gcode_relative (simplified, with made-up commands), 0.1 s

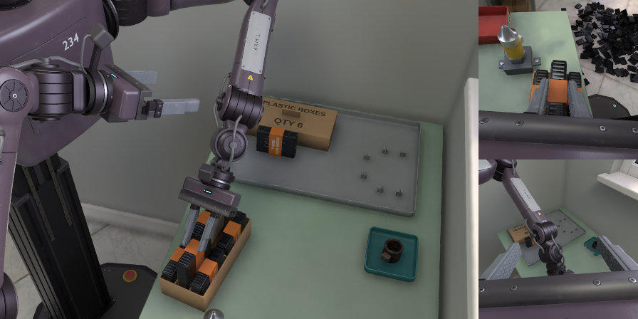R 327 64 478, 29 86 -42, 96 -26 13, 110. L 375 36 134, 12 -74 -66, -99 -16 0, 27. Base. Camera 832 -454 1052, -40 57 -72, 82 58 0

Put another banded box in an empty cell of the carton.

T2 G91 G1 X0.0 Y-1.9 Z-7.9 A1.1 B0.0 C-0.1 S23.0
